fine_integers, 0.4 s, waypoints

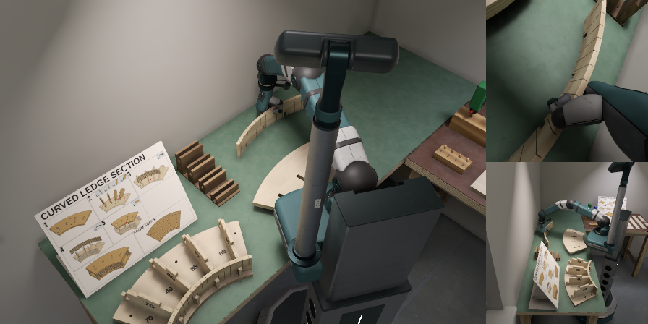R 690 30 29, 20 -57 -80, -26 75 -60, 0, tips 45 46 76, 20 35 74, 6 36 72. Base. Camera -665 477 1322, 65 -15 -75, -23 -97 0
69001,3000,2862,-4757,28430,-9517,0,4538,4579,7604,1957,3455,7445,583,3565,7228,0,0,0

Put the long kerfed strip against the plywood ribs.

68992,2983,2837,-4766,28446,-9521,0,3943,4732,7555,1960,3489,7424,549,3564,7238,2,0,-4
